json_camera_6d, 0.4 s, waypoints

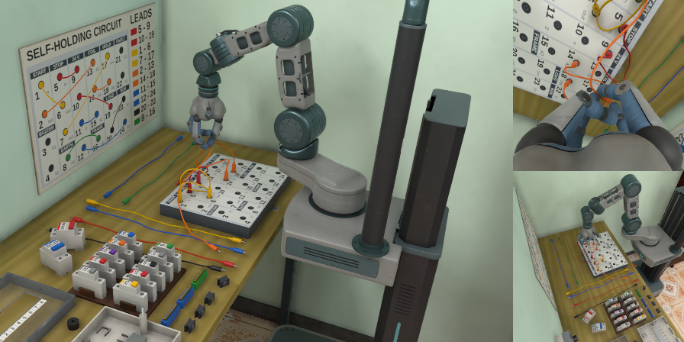R -152 -84 1755, -6 88 47, -77 -34 54, 0, tips 0 28 121, 10 0 157, 0 43 158, -10 0 157. Base. Camera 870, 6 -88 -47
{"arm": {"position": [-0.152, -0.084, 1.755], "rotation": [-0.630, 0.331, -0.703, -0.774, -0.337, 0.535], "gripper": 0.000, "thumb": [0.000, 0.028, 0.121], "index": [0.010, 0.000, 0.157], "middle": [0.000, 0.043, 0.158], "ring": [-0.010, 0.000, 0.157]}, "base": [0.000, 0.000, 0.000]}

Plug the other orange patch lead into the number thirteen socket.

{"arm": {"position": [-0.140, -0.078, 1.746], "rotation": [-0.630, 0.333, -0.701, -0.736, 0.030, 0.676], "gripper": 0.000, "thumb": [0.000, 0.028, 0.121], "index": [-0.005, 0.000, 0.148], "middle": [0.000, 0.042, 0.158], "ring": [0.004, 0.000, 0.149]}, "base": [0.000, 0.000, 0.000]}
